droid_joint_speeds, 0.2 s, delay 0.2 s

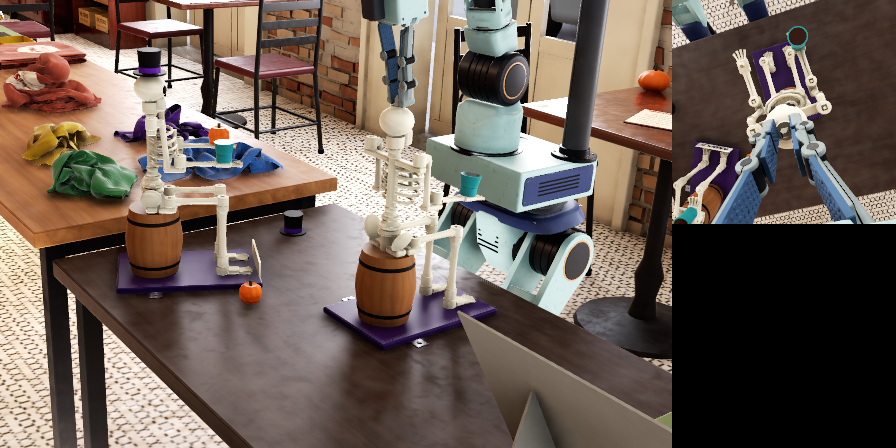R joints -7 15 19 85 -1 91 -153, 416 174 408, -19 -2 -98, 1 100 -2, 16. Torso joints 311. Base. Camera 1372 1299 741, -56 -75 -36, -81 58 4

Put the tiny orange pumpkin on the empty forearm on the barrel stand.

[-0.02, 0.09, 0.01, -0.47, -0.03, 0.38, 0.02, 0.89, 0.000, 0.000, 0.000, 0.00]
